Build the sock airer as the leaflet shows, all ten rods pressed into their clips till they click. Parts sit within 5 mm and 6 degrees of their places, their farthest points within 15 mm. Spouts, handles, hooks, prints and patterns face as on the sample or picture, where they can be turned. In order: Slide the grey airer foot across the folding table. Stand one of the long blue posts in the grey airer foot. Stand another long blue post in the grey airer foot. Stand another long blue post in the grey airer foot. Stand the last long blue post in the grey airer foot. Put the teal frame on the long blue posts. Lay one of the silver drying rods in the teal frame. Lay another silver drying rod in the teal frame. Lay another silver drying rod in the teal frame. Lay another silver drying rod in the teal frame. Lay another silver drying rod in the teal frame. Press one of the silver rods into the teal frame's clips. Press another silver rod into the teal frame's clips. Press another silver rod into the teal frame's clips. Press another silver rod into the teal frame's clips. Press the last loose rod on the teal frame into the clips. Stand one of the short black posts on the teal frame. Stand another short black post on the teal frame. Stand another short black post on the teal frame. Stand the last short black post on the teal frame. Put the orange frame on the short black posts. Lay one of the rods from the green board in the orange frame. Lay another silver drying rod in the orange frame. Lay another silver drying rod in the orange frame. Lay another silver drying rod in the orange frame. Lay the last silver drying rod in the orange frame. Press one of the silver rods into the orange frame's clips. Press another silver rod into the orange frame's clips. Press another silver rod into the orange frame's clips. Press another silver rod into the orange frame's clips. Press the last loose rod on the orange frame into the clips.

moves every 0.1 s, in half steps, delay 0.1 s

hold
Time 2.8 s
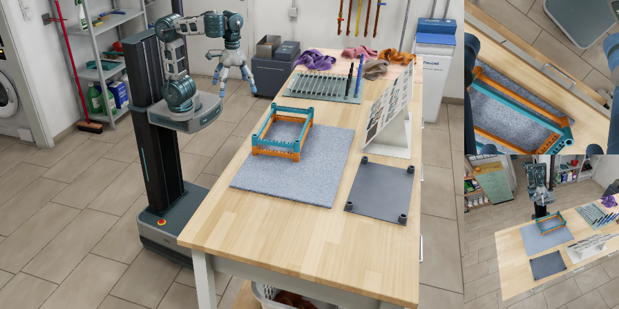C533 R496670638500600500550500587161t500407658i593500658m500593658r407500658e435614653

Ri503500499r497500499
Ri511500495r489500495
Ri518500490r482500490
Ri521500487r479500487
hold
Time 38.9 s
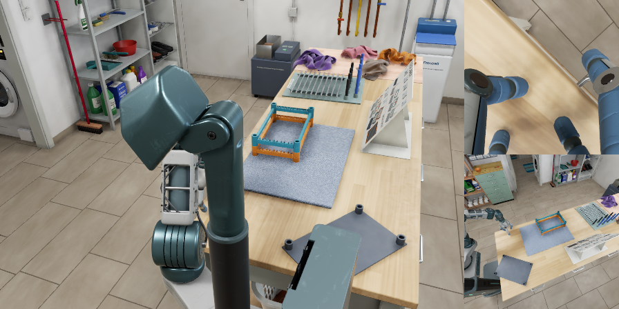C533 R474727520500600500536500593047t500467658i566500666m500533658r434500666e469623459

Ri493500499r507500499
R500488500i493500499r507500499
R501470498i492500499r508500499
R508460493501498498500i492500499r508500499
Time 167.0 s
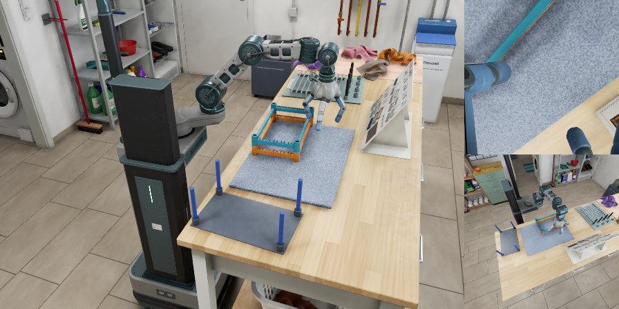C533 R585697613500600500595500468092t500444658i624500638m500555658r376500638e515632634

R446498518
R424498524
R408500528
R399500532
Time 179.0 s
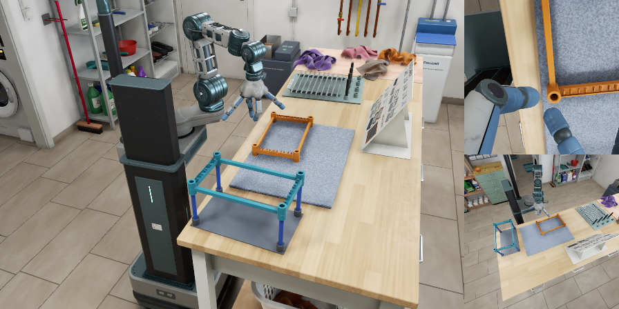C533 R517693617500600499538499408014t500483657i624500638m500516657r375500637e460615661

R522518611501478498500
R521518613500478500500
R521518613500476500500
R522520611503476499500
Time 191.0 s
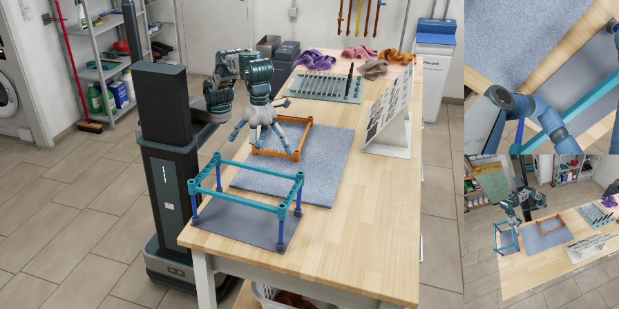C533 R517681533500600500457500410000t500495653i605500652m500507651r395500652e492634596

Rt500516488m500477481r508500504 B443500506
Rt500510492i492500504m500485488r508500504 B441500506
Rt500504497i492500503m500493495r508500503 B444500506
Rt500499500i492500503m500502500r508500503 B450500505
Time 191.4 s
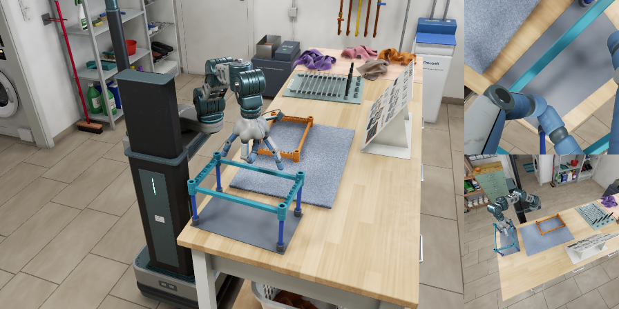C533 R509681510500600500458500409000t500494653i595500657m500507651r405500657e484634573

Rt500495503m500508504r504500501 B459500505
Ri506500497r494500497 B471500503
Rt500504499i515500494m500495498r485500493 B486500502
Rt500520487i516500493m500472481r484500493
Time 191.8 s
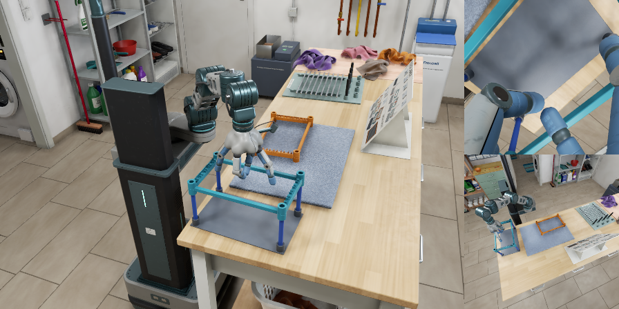C533 R505682496500600500459501409005t500490656i593500657m500513654r407500658e480634562

Rt500531476i509500496m500458462r491500496
Rt500526479i497500501m500464467r505500502
Rt500520485i492500504m500472476r508500504
Rt500515489i492500504m500479483r508500504
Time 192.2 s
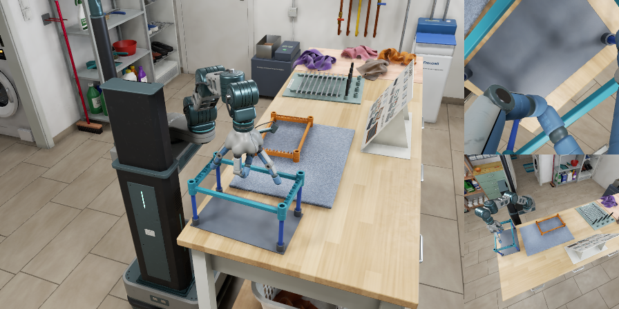C533 R506681497500600500460500408000t500495653i602500654m500507651r399500654e480634562

Rt500509494i492500504m500486490r508500503
Rt500503498i492500503m500495496r508500503
Rt500498501i492500503m500503501r508500503
Rt500495503i498500501m500508504r503500501
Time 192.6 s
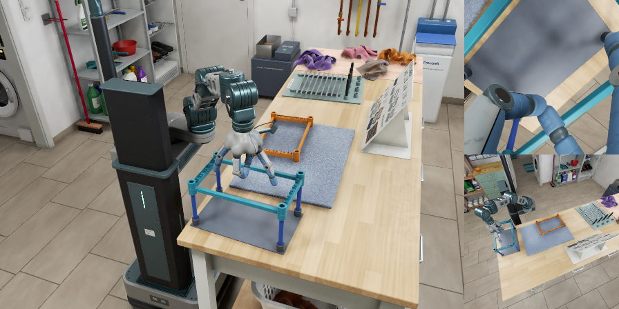C533 R506681497500600500459500409000t500493654i592500658m500508651r408500658e480634562

Ri508500496r492500496
Rt500501500i515500493m500499500r485500493
Rt500518489i515500492m500475484r484500492
Rt500530477i509500496m500459465r491500496
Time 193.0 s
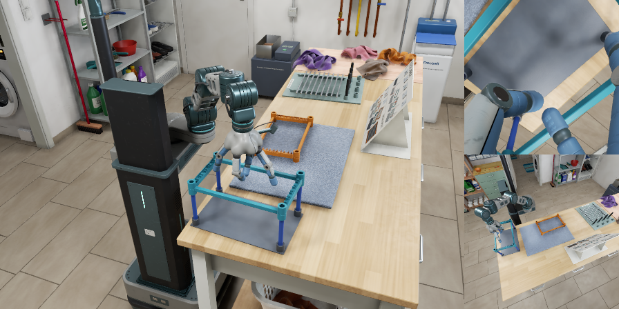C533 R505681497500600500459500409001t500492655i600500655m500511654r400500654e480634562

Rt500528477i499500501m500462463r501500501
R497504498t500522482i492500504m500469472r508500504
R492516491500502500500t500517487m500476480
R487522486t500511492i492500504m500483487r508500504
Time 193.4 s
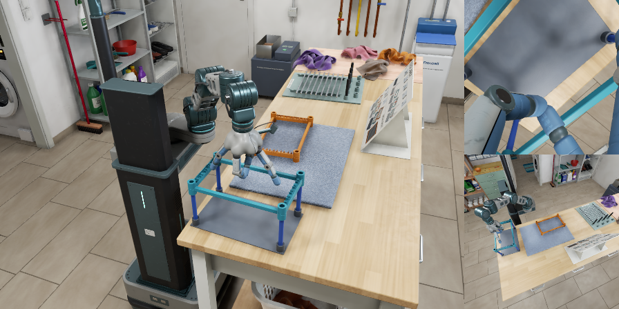C533 R505682496500600500459500409000t500495653i601500655m500507651r400500654e480634562

R492514491t500506496i492500503m500491493r508500503
Rt500500499i492500503m500500499r508500503
Rt500495503i493500503m500508504r508500503
Rt500495503i504500498r496500499
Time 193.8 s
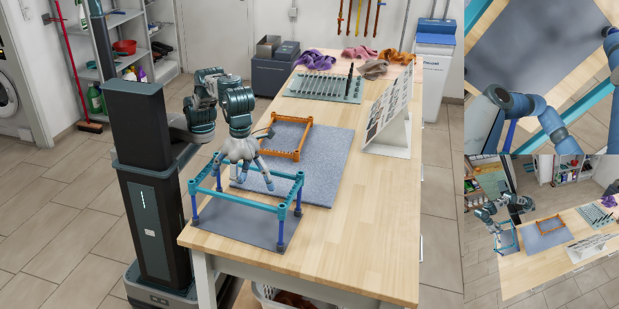C533 R504684495500600500459500409000t500493654i591500658m500509651r409500658e479634561

Rt500501500i513500494m500499500r487500494
Rt500518488i516500492m500475482r484500492
Rt500530476i510500495m500459463r490500495
Rt500527478i499500500m500463464r500500501
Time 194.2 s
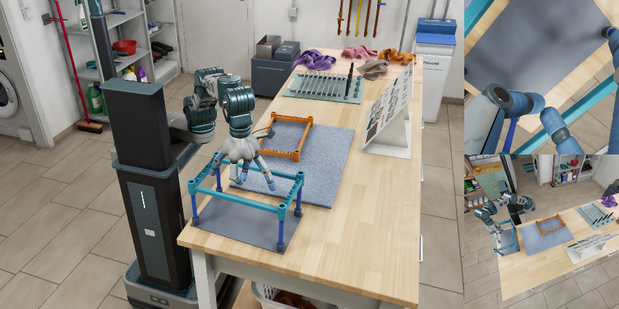C533 R504684495500600500459500409000t500495653i603500653m500507651r398500653e479634561

Rt500521483i492500504m500470473r508500504
Rt500516488m500477481r508500504
Rt500510493i492500504m500484488r508500504
Rt500505497i492500503m500492494r508500503
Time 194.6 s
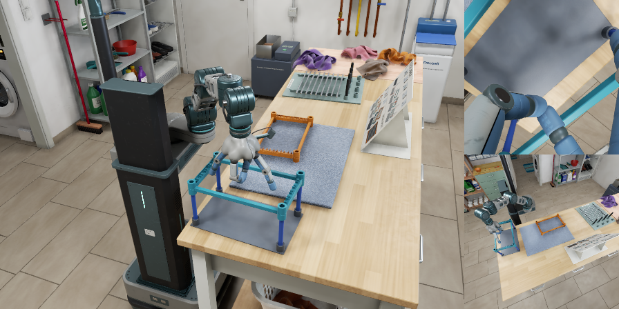C533 R504684495500600500459500409000t500495653i597500656m500507651r403500656e479634561

Rt500500501i492500503m500500499r508500503
Rt500495503i492500503m500508504
R499500497t500495503i505500498r495500498
R495504485i513500495r487500494
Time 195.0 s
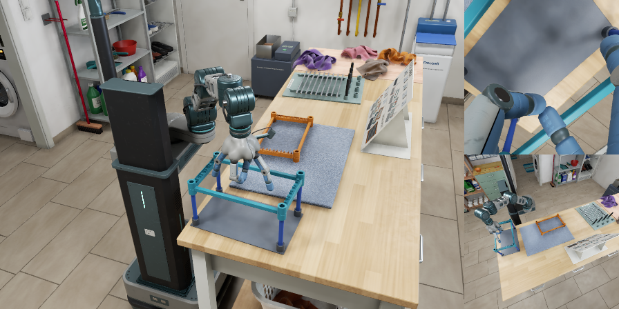C533 R504684495500600500459500409001t500491655i589500659m500511653r411500659e479634561

R490508473t500514492i518500492m500481488r483500492
R487512470t500528479i512500494m500462469r489500494
R491516476t500531475i503500498m500458461r497500499
R496516486t500523482i493500504m500467472r508500504
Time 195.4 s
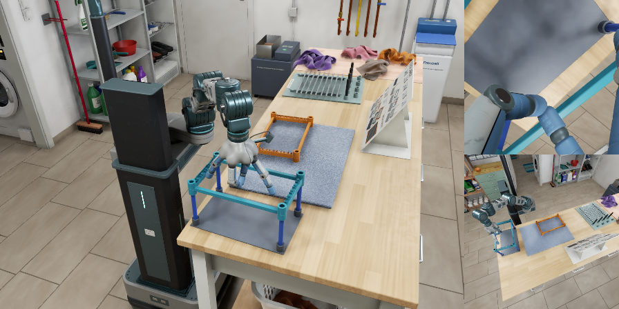C533 R501686490500600500459500409000t500495653i605500652m500507651r395500652e478637556

R499512495t500518487i492500504m500475480r508500504
Rt500513491i492500504m500482486r508500504
Rt500507496i492500504m500489493r508500503
Rt500501499i492500503m500498498r508500503
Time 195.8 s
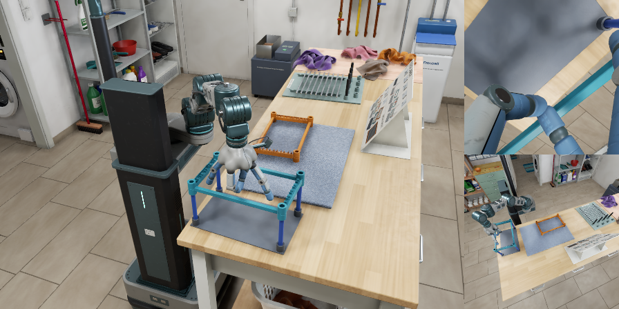C533 R501689489500600500459500409000t500494653i597500656m500507651r403500656e478638555

Rt500495502i492500503m500507503r508500503
Rt500495503i501500499m500508504r498500499
Rt500498501i511500495m500504502r489500495
Rt500515491i516500492m500480487r484500493
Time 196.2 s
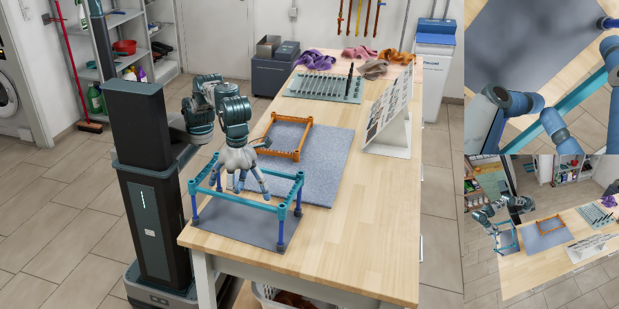C533 R501689489500600500459500409005t500490656i592500658m500513654r409500658e478638555

Rt500529479i512500494m500461468
Rt500528476i502500499m500461462r498500499
Rt500522483i492500504m500469472r507500504
Rt500517488i492500504m500476480
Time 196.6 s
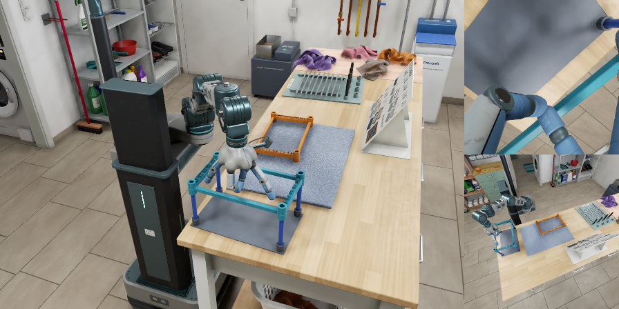C533 R501689489500600500459500409000t500495653i603500653m500507651r397500653e478638555

Rt500511492i492500504m500483487r508500504
Rt500505496i492500503m500491493r508500503
Rt500500499i492500503m500499499r507500503
Rt500495503i492500503m500508504r505500502
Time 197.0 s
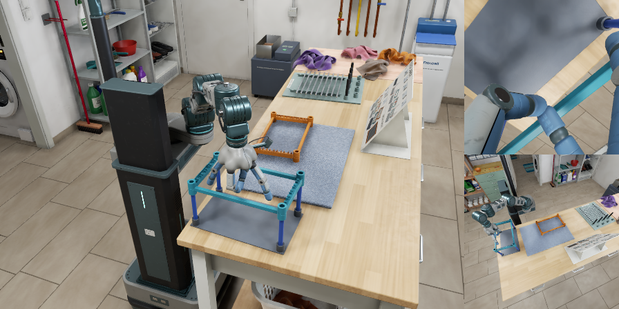C533 R501689489500600500459500409000t500494653i593500658m500507651r407500658e478638555

Ri504500499r497500498
Rt500498502i513500494m500504502r488500494
Rt500515491i517500492m500479487r485500492
Rt500529479i512500494m500461468
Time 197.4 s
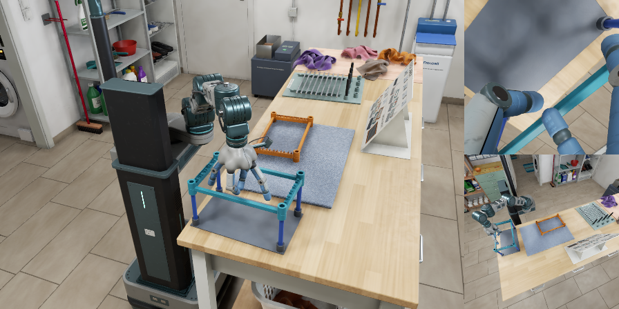C533 R501689489500600500459500409004t500490655i597500656m500513653r402500656e478638555

Rt500528476i502500499m500461462r498500499
Rt500522482i492500504m500469472r508500504
Rt500517487i492500504m500476480r508500504
Rt500511492i492500504m500483487r508500504
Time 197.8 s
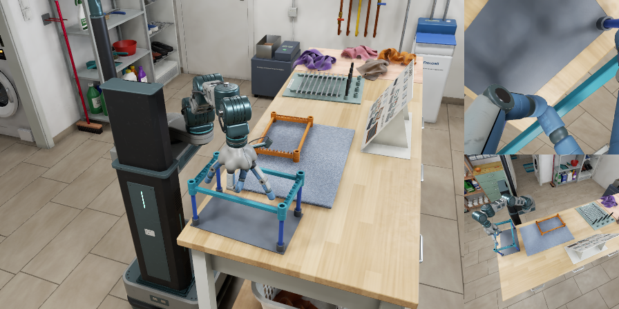C533 R501689489500600500459500409000t500495653i600500655m500507651r400500654e478638555

Rt500506496i492500503m500491493r508500503
Rt500501500i492500503m500499499r508500503
Rt500495503i492500503m500508504r508500503
Rt500495503i503500499r497500499
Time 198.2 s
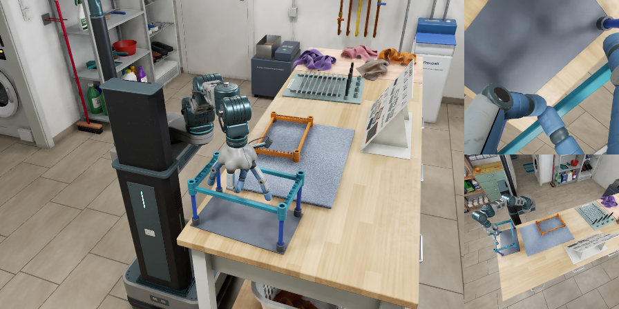C533 R501689489500600500459500409000t500493654i591500658m500508651r409500658e478638555

Rt500498501i512500495m500504502r487500495
Rt500515491i517500492m500479487r483500492
Rt500529479i512500494m500461468r488500494
Rt500528476i502500499m500461462r498500499
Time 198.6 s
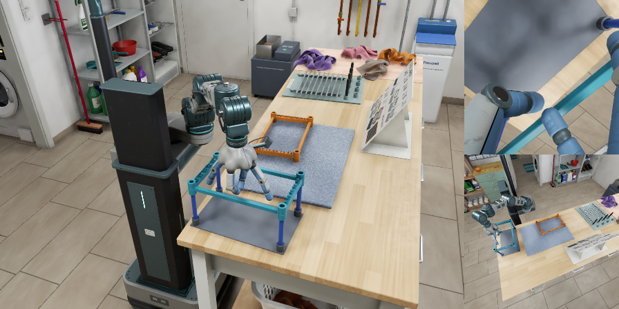C533 R501689489500600500459500409000t500495653i602500654m500508651r398500653e478638555

Rt500522482i492500504m500469472r508500504
Rt500517487i492500504m500476480r508500504
Rt500511492i492500504m500483487r508500504
Rt500505496i492500503m500491493r508500503
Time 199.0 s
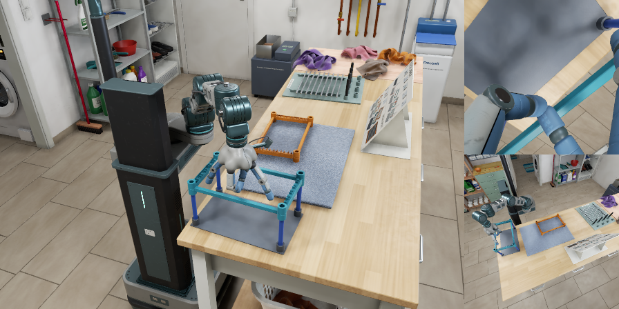C533 R501689489500600500459500409000t500495653i598500656m500507651r402500656e478638555

Rt500501500i492500503m500499499r508500503
Rt500495503i492500503m500508504r508500503
Rt500495503i503500499r497500499
Rt500498501i513500495m500504502r488500495
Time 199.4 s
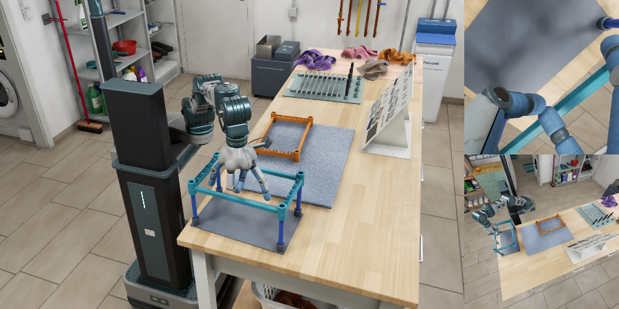C533 R501689489500600500459500409001t500491655i589500659m500511652r411500659e478638555

Rt500515491i517500492m500479487r483500492
Rt500529479i512500494m500461468r488500494
Rt500529477i502500499m500461463r498500499
Rt500522482i493500503m500469472r508500504
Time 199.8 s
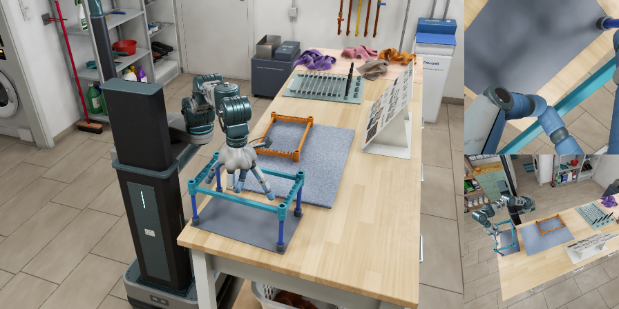C533 R501689489500600500459500409000t500495653i605500652m500507651r395500652e478638555

Rt500517487i492500504m500476480r508500504
Rt500511492i492500504m500483487r508500504
Rt500505496i492500503m500491493r508500503
Rt500501500i492500503m500499499r508500503
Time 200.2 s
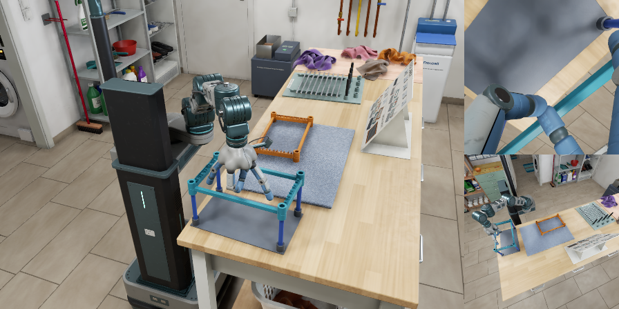C533 R501689489500600500459500409000t500494653i596500657m500507651r404500657e478638555

Rt500495503i493500503m500508504r508500503
Rt500495503i503500499r497500499
Rt500498501i512500495m500504502r488500495
Rt500515491i516500492m500479487r483500492
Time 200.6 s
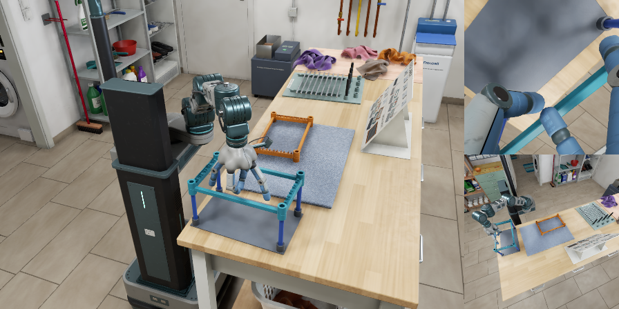C533 R501689489500600500459500409005t500489656i592500658m500513654r409500658e478638555

Rt500529479i511500494m500461468r488500494
Rt500529476i502500499m500461462r498500499
Rt500522483i492500504m500469472r508500504
Rt500517488i492500504m500476480r508500504
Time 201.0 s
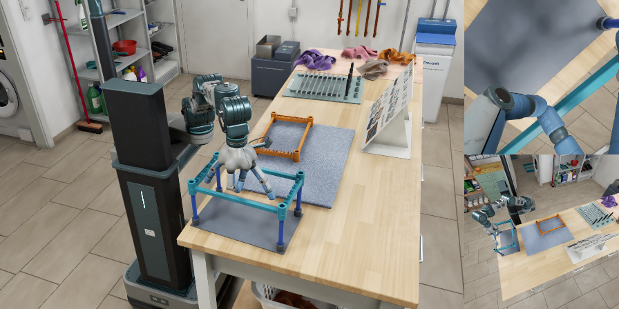C533 R501689489500600500459500409000t500495653i603500653m500507651r397500653e478638555

Rt500511492i492500504m500483487r508500504
Rt500506496i492500503m500491493r508500503
Rt500500499i492500503m500499499r508500503
Rt500495503i492500503m500508504r507500503
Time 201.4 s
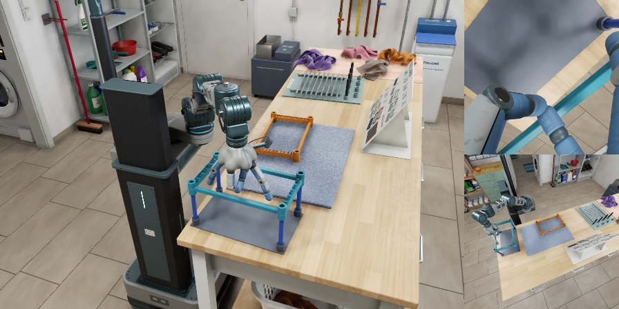C533 R501689489500600500459500409000t500494653i593500658m500508651r407500658e478638555

Rt500495503i503500499r497500499
Rt500498502i513500494m500504502r488500494
Rt500515491i517500492m500479486r483500492
Rt500529479i512500494m500461468r488500494
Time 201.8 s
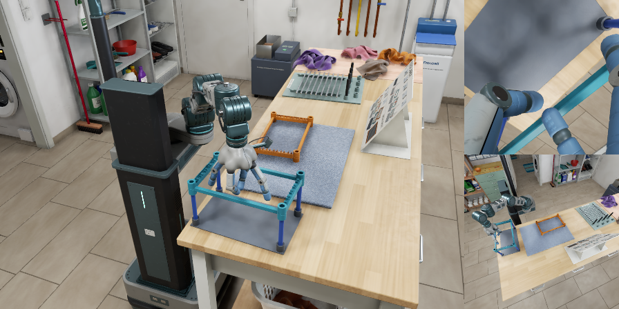C533 R501689489500600500459500409004t500490655i597500656m500513654r403500656e478638555

Rt500529476i502500499m500461463r498500499
Rt500522483i492500504m500469473r508500504
Rt500517487i492500504m500477480r508500504
Rt500512492i492500504m500484488r508500504
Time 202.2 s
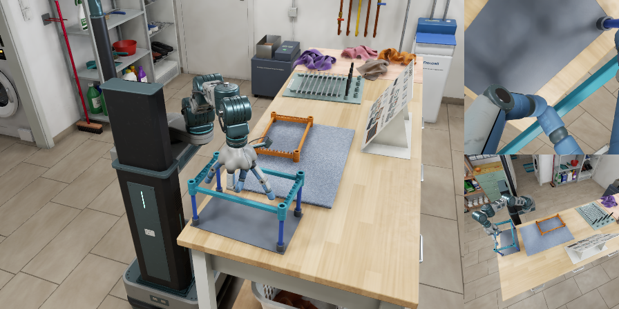C533 R501689489500600500459500409000t500495653i600500655m500506650r400500655e478638555

Rt500506496i492500503m500492494r508500503
R500498500t500502498i493500503m500497497r507500503
R500480500t500493502i503500499m500505501r497500499
R499460502t500473505i519500491m500525506r481500491
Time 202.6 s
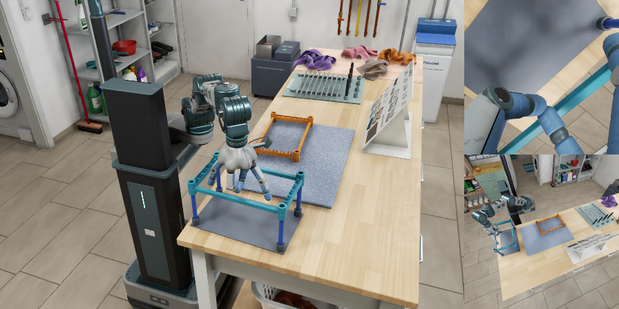C533 R501688489500600500459500409000t500493653i592500658m500508650r408500658e478638555

R501454510500496500500t500460505i523500487m500540507r479500488
R504460521500490500500t500467502i518500489m500535505r476500484
R513472546500478500500t500483499i511500492m500520501r483500487
R517482572500468500500t500496499i507500495m500506500
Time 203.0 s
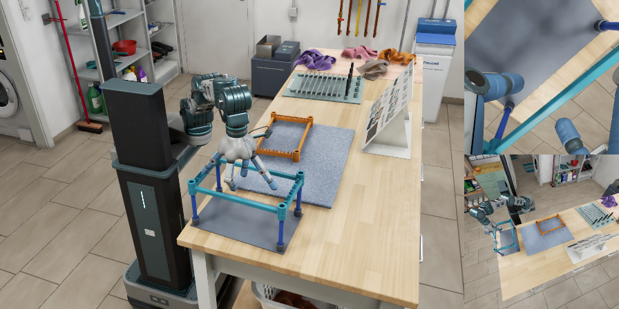C533 R502679491500600500463500407071t500454658i614500647m500544657r384500645e478635558

R521490588500462500500t500501500i506500495r495500495
R521496593500460500500t500502500i506500495m500498500
R517500591502462501500t500502500i505500495
R518500593502460501500t500502500m500498500
